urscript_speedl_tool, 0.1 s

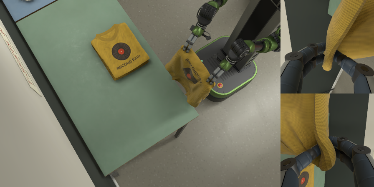R 246 1575 748, -52 41 -75, -23 -91 -33, 5, tips 0 -13 144, 12 8 147, -12 11 146. L 368 1574 556, -65 41 -64, 29 91 29, 4, tips 0 12 147, 12 -8 148, -12 -10 148. Base. Camera 2715, -1 96 29, 100 1 0

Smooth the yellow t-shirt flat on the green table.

speedl(in_tool([-0.002, -0.081, 0.040, 0.00, 0.00, 0.00]), a=5) # right
rq_move(255) # right
set_thumb([0.000, 0.000, 0.000]) # right
set_index([0.000, 0.000, 0.000]) # right
set_middle([0.000, 0.000, 0.000]) # right
speedl(in_tool([-0.004, 0.086, 0.039, 0.00, 0.00, 0.00]), a=5) # left
rq_move(255) # left
set_thumb([0.000, 0.000, 0.000]) # left
set_index([0.000, 0.000, 0.000]) # left
set_middle([0.000, 0.000, 0.000]) # left
set_base([0.000, 0.000, 0.00])
